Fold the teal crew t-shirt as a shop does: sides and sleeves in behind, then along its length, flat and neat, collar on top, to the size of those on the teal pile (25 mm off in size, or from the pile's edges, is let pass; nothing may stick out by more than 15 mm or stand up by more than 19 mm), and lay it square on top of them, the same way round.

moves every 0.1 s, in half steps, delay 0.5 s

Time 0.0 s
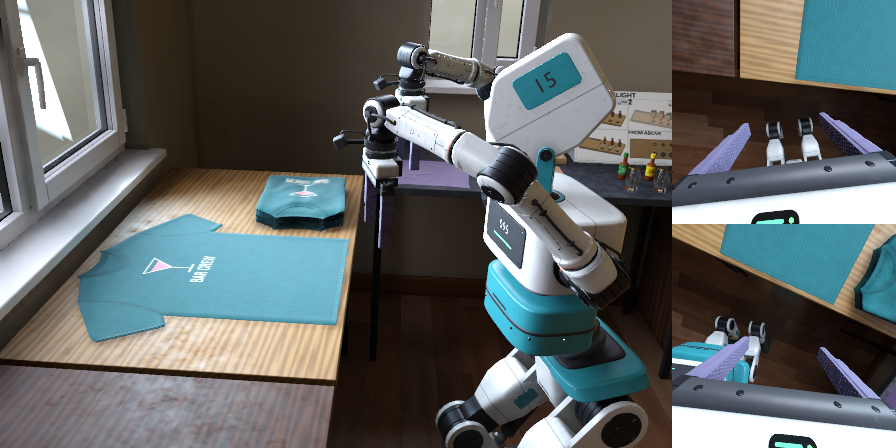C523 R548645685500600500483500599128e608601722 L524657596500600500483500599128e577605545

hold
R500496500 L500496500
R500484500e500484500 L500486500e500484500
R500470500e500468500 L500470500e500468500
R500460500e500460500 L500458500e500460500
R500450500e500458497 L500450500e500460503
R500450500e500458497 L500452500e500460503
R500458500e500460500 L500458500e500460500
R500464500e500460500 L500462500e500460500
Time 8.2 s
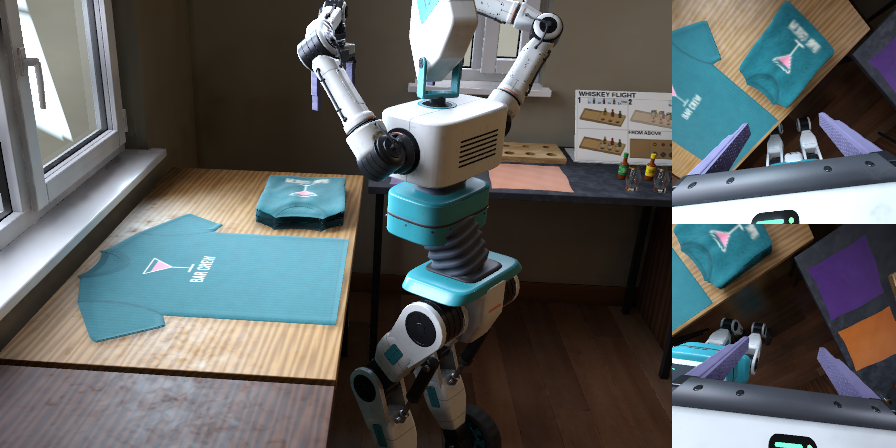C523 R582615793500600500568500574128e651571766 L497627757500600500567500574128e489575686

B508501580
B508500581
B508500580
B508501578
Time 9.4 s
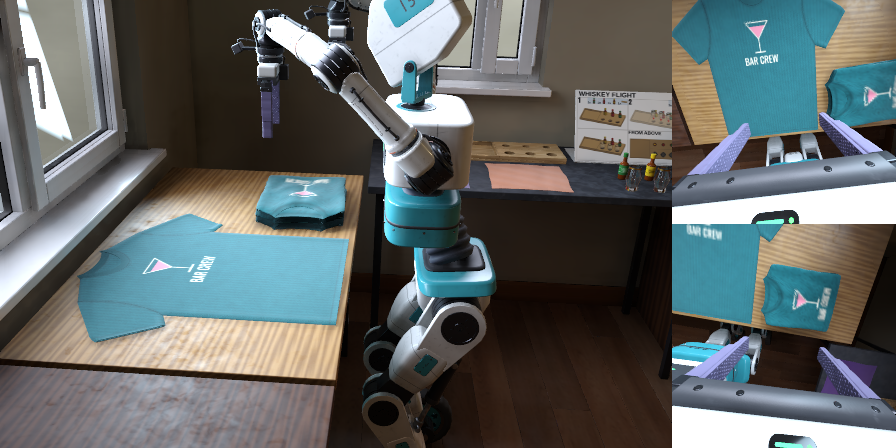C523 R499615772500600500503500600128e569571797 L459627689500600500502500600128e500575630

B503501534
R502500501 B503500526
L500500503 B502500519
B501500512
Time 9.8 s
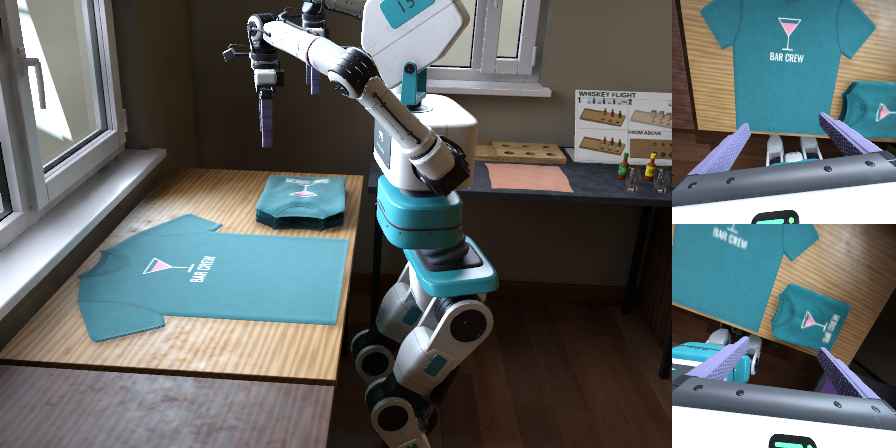C523 R483615758500600500485500599128e546571795 L458627669500600500484500599128e509575618

R502500501
L502498501 B500500501
B500500502
B500500504
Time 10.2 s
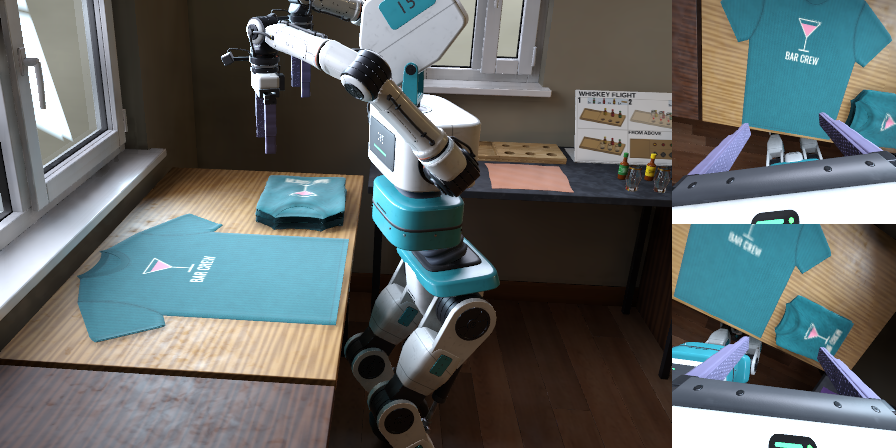C523 R475615749500600500475500597128e533571792 L459627658500600500475500597128e516575612

B501500505
B501500507
B501500508
B501500509
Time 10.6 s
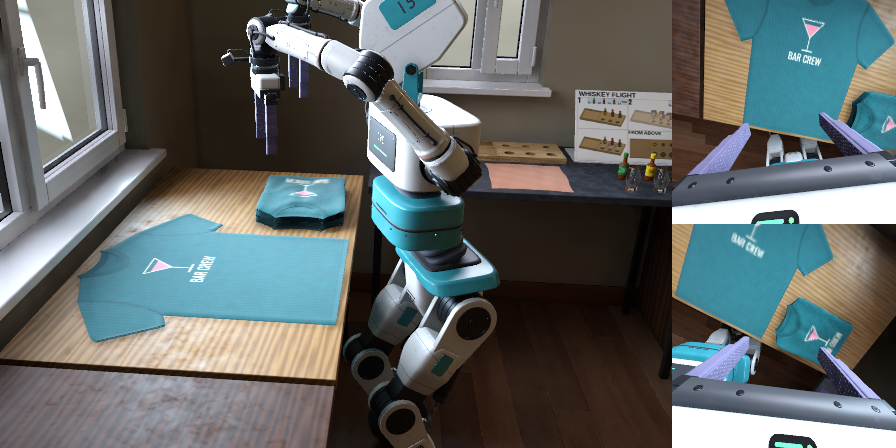C523 R474615748500600500473500596128e531572791 L459627657500600500473500596128e517575611

B501500511
B501500512
B501500513
B501500514
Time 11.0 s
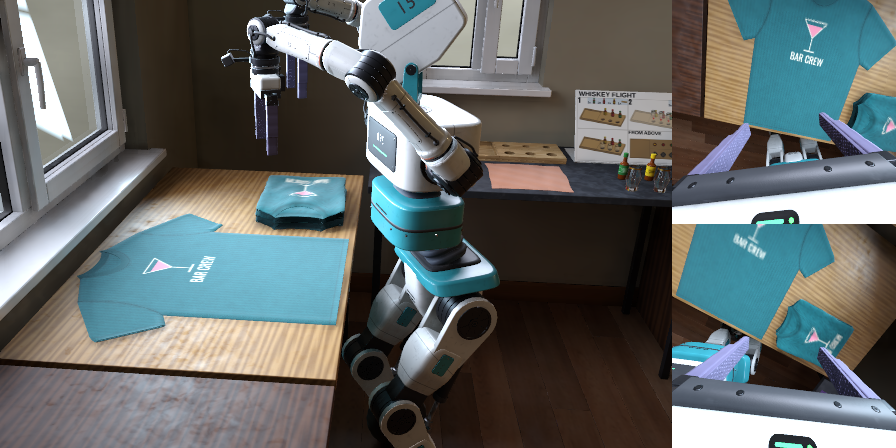C523 R472615746500600500472500596128e529572790 L459627655500600500471500596128e518575610

B502500514
B502500515
B502500516
B501500517
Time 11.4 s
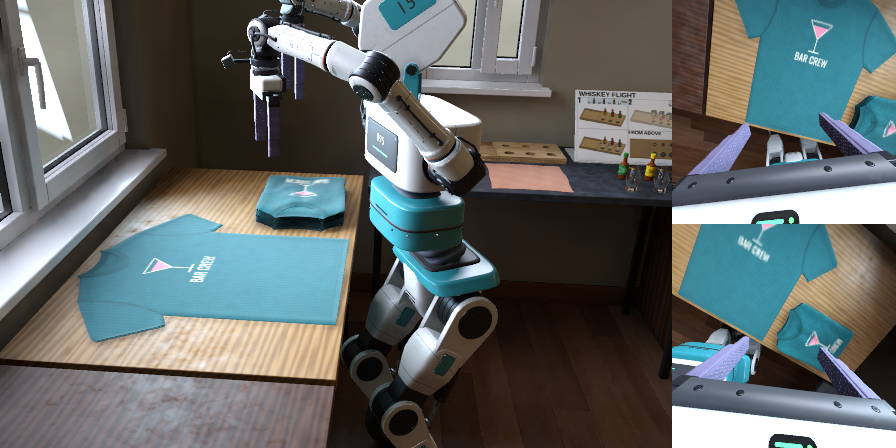C523 R470615743500600500468500595128e525572789 L460627651500600500468500595128e520575609

B501500517
B502500517
B502500517
B502500517
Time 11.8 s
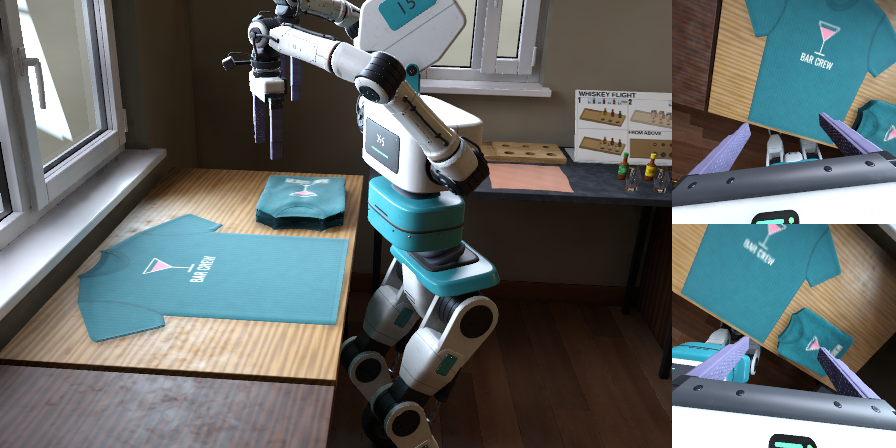C523 R467615738500600500464500593128e520572787 L461627646500600500464500593128e523575607

B502500517
L500500500 B501500516
B501500516
B502500516
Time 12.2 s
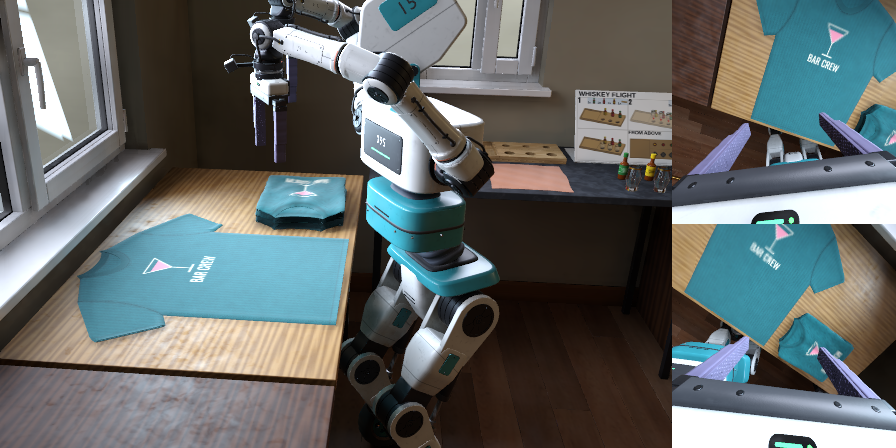C523 R463615733500600500459500591128e514572784 L463627640500600500459500591128e526575604

B502500515
B501500514
B501500513
B501500512
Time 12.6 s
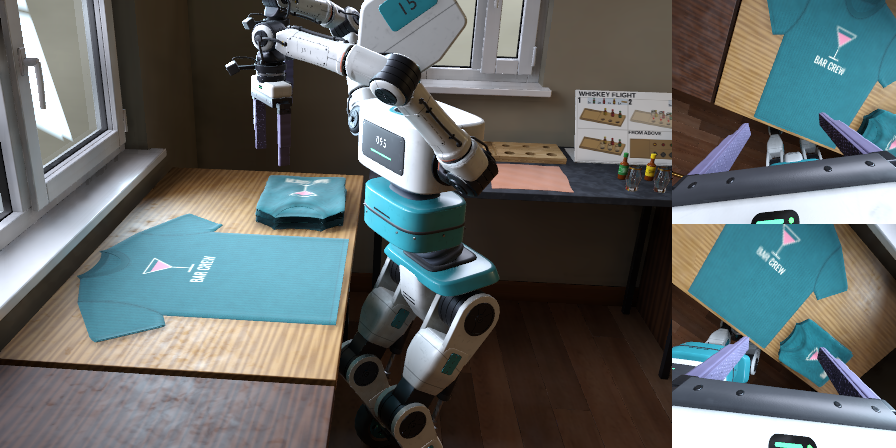C523 R460615727500600500454500589128e508572781 L465627635500600500454500589128e530575602

B501500511
B501500510
B501500509
B501500508
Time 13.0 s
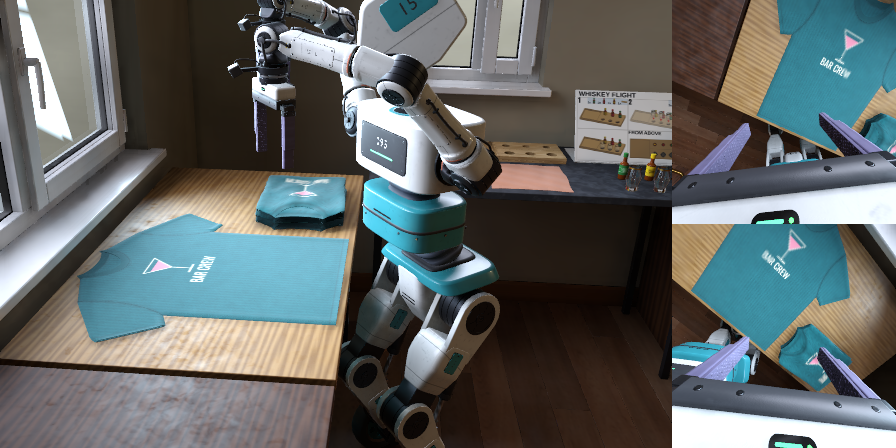C523 R458615722500600500450500587128e503572778 L466627630500600500450500587128e533575600

B501500506
B500500504
B500500503
hold
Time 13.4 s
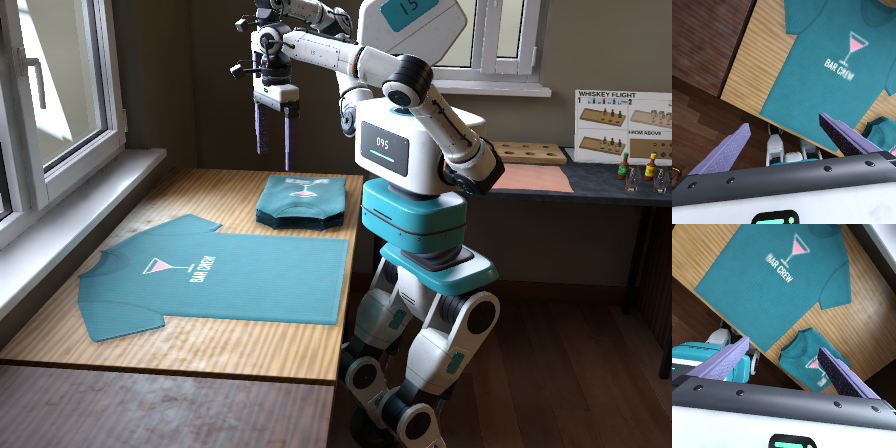C523 R457615718500600500447500585128e499572776 L468627627500600500447500585128e536575599

hold
hold
hold
hold
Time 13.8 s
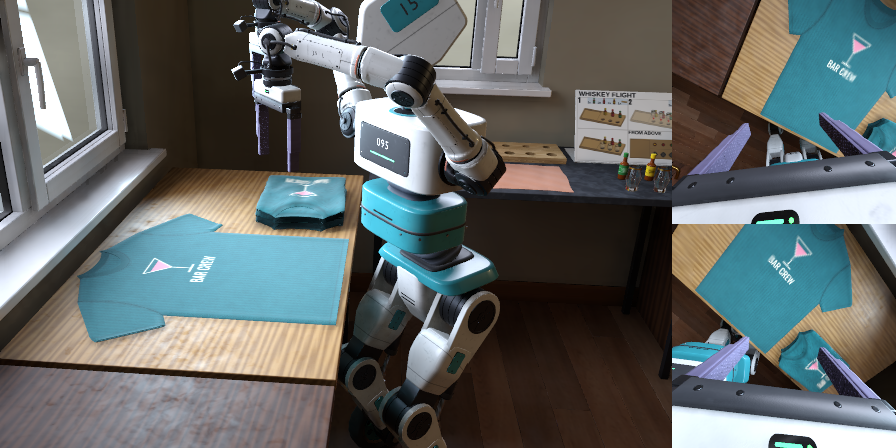C523 R456615716500600500446500584128e497572774 L469627625500600500446500584128e537575599

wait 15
B500500502
B500500507
B499500511
B499500513
B499500514
B499500513
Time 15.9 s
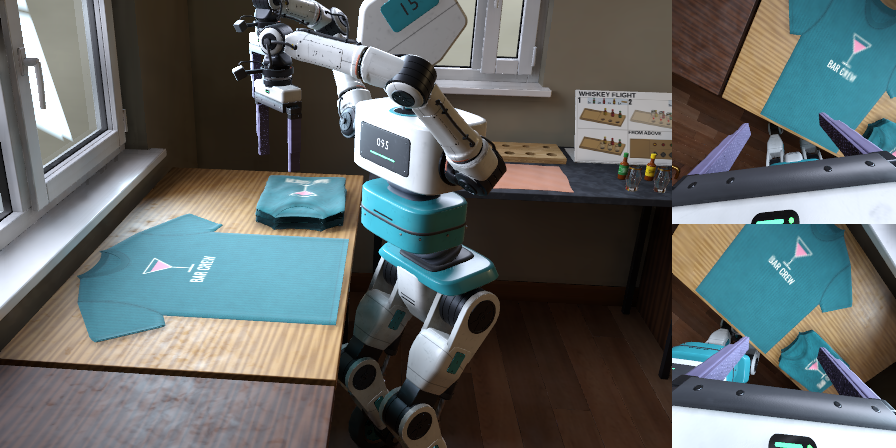C523 R456615716500600500446500584128e497572774 L469627625500600500446500584128e538575599

B499500511
B500500507
hold
hold
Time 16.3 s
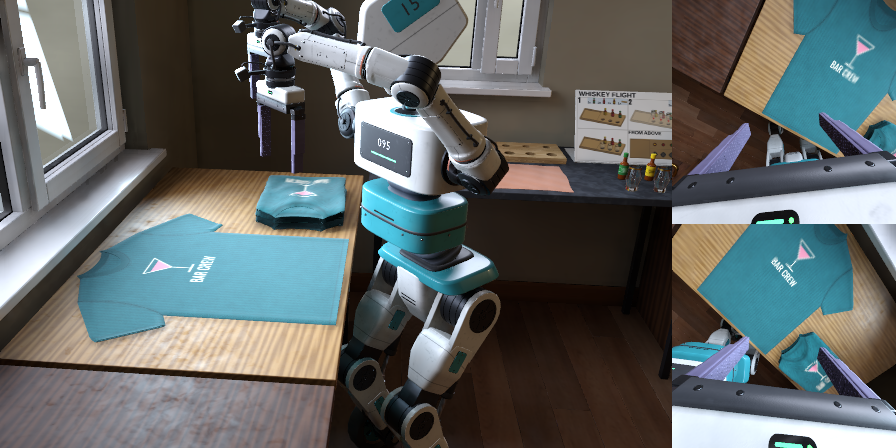C523 R455615713500600500443500582128e495572772 L471627622500600500443500582128e540575598

hold
hold
hold
hold
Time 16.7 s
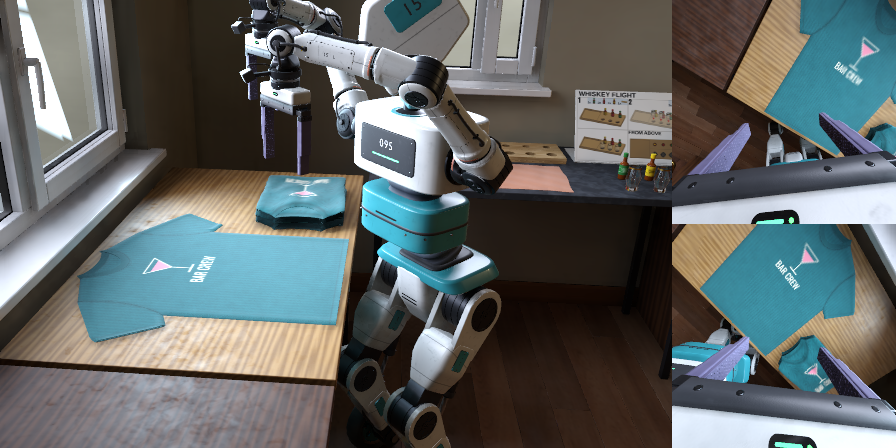C523 R454615710500600500441500580128e492572770 L473627619500600500440500580128e544575598

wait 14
R495502503497502500500
R488502508494506501500
R479504513493508499500
R472508518492512501500
R464514522489514501500
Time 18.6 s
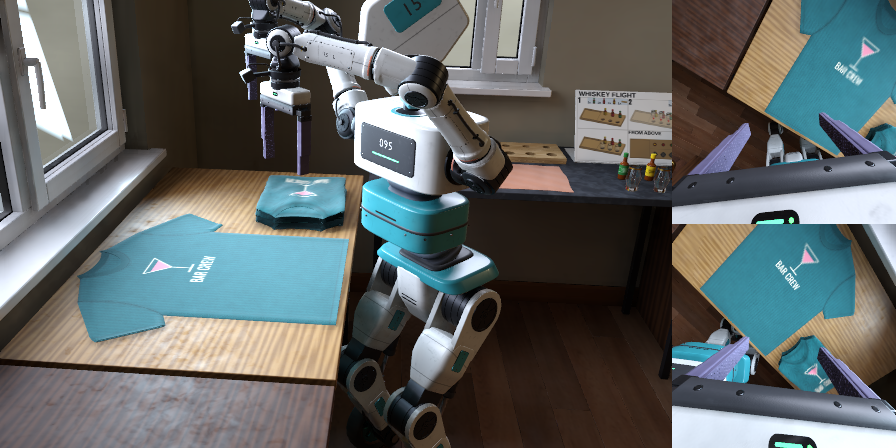C523 R454615710500600500441500580128e492572770 L473627619500600500440500580128e543575598

R458518525486516499500
R452524530484520497500
R448532532483522499500
R443540531481524497500
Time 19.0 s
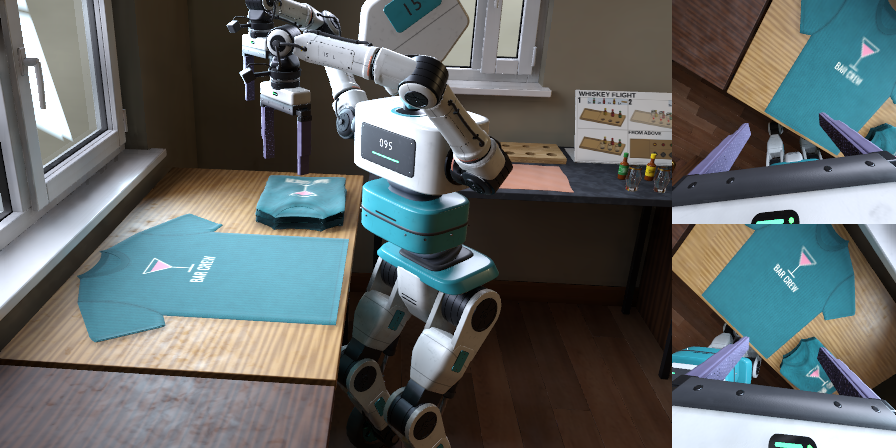C523 R451615712500600495445504583128e491574773 L473627619500600500440500580128e543575598

R440552531482524493500e469570534
R439564527484524492500e464578530
R437576520484524492500e467580524
R439588511485524490500e463584516
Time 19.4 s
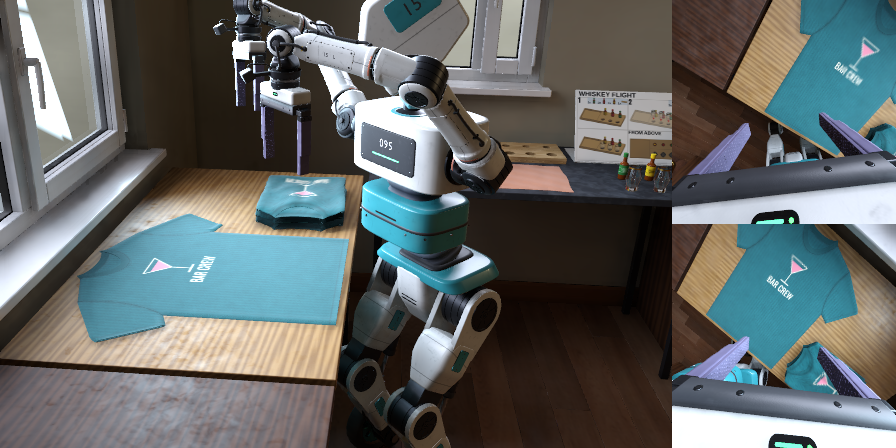C523 R441620718500599484457515589128e488582779 L473627619500600500440500580128e543575597

R442598498487522487500e458590507
R446608484489520485500e456590497
R453614469492516485500e453594487
R460618451493512486500
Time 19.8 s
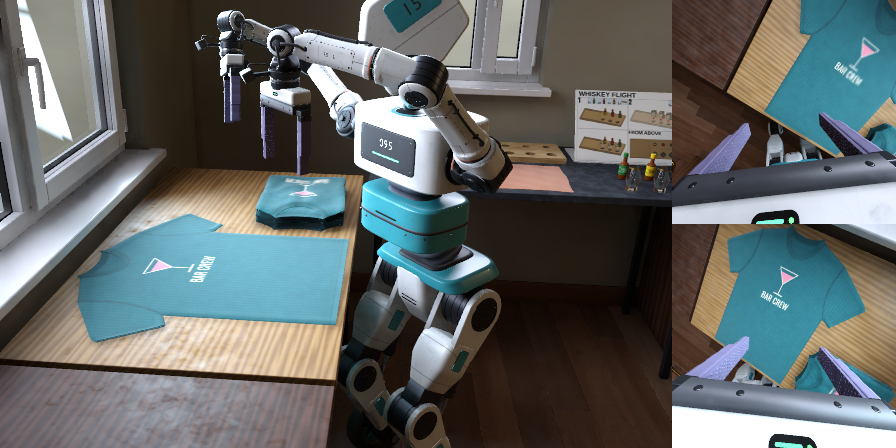C523 R427633724501595469476530592128e481597787 L473627619500600500441500580128e544575597

R468620432496510486500e450592464
R478618417499506486500e448586449
R486610400500500490500e449576437
R494604391505498494500e452566429
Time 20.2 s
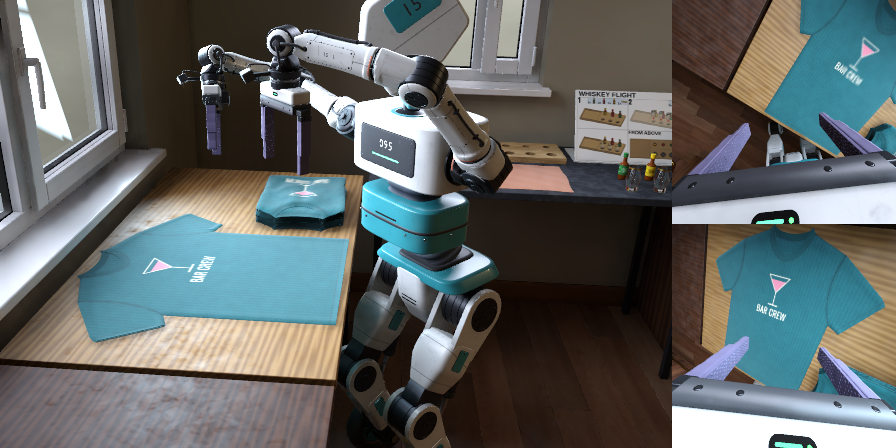C523 R415656723506591459495541591128e472617789 L473627619500600500441500580128e543575598

R470596408513504506500e458548429
R429580439522512523500e461528431
R402562458528514536500e465510435
R393540463528512541500e467498434
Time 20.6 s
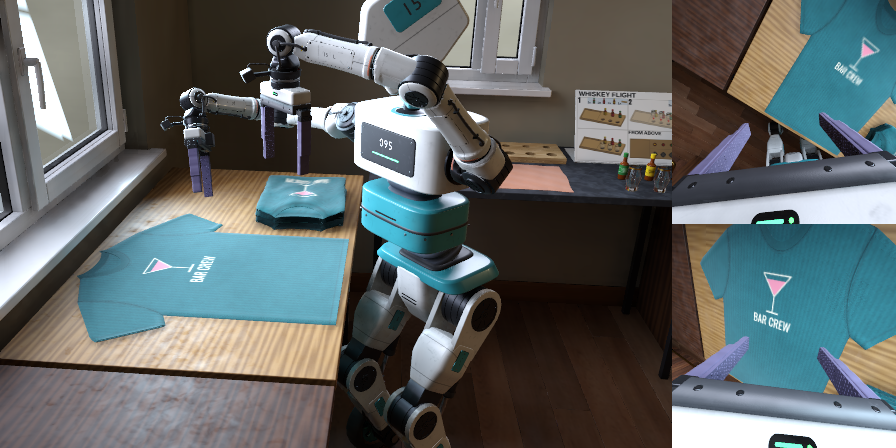C523 R409683706514589456505544590128e460638780 L473627619500600500440500580128e544575597

R391518462527510546500e471494435
R394498459524506549500e476488438
R396476456522504552500e479484438
R403458454519500552500e480478439
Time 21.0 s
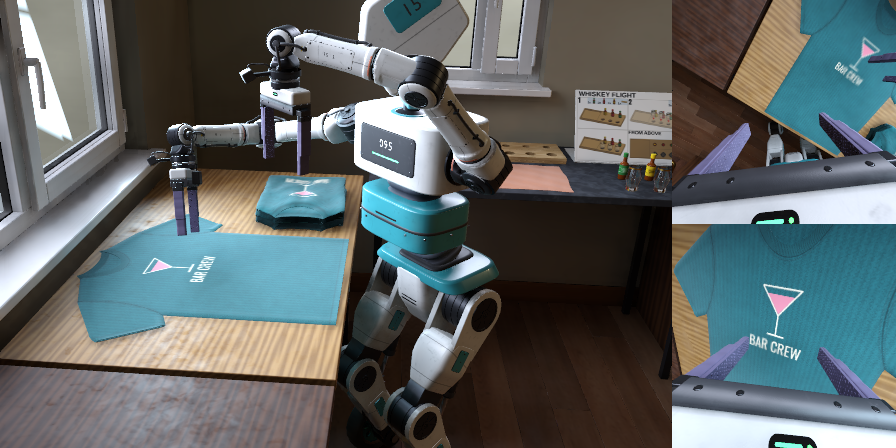C523 R398703688505595468505532595128e450650763 L473627619500600500440500580128e543575598

R412444453518498551500e485474446
R420432455514496548500e487474450
R433428452513494544500e492472457
R460454441507492532500e494480456
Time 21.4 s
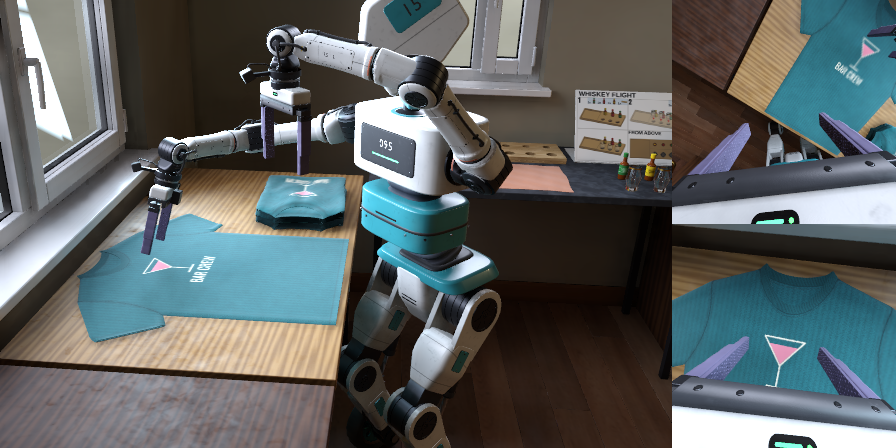C523 R375706679471595487503514599128e443649747 L473627619500600500440500580128e543575598

R489490429500488518500e498496459
R506512430498486509500e500502466
R509514442498490506500e502500476
R509506458497492503500
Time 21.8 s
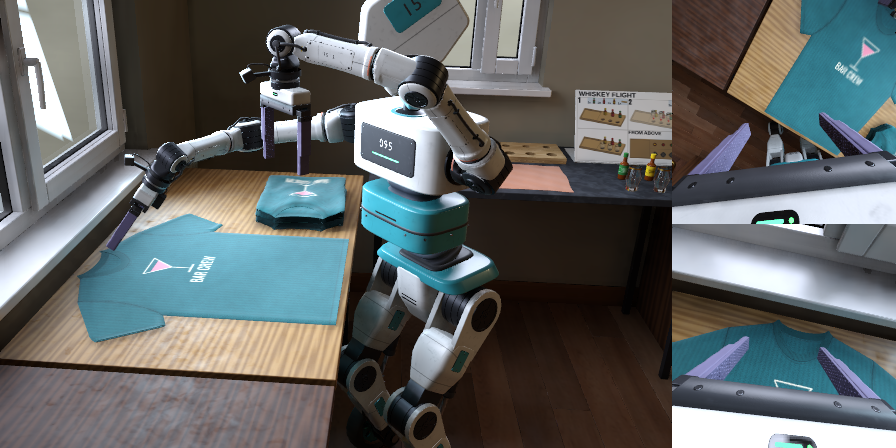C523 R357693668439579498498501600128e439643734 L473627619500600500440500580128e543575598

R506504474499494502500
R500502490
hold
hold
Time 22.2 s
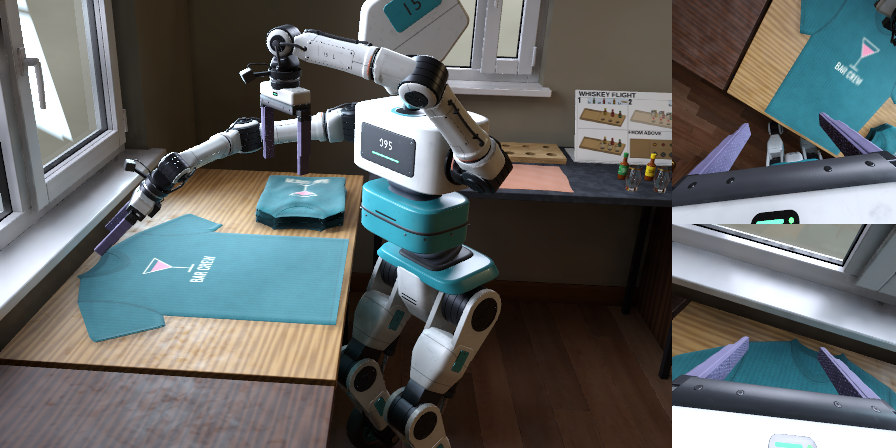C523 R355691652430571493489499599128e439641724 L473627619500600500440500580128e543575598

R500502500499500502486 L506516502500504500486
R497506500499500502472 L511534506500508500472
R496510499 L515542507500510500500
R496510499500500500464 L515548507500512500468
